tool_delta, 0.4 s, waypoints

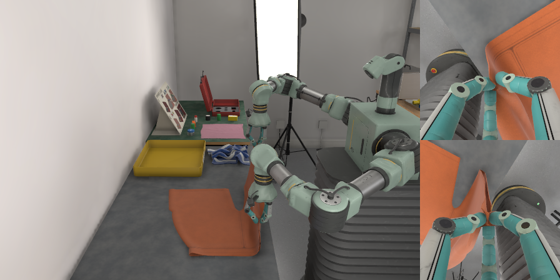R 204 596 1466, 0 100 1, 100 0 -5, 4, tips 0 -14 145, 9 1 146, -7 1 146. L 166 711 1052, 0 100 0, -100 0 4, 7, tips 0 17 145, -1 1 144, -14 -7 144. Base. Camera 1542, -1 37 93, 100 2 0

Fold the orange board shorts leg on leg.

R500499500499500500517t500520487i470486476m528486476 L500501500501501501505t500480489i477513479m524513484 B583500500
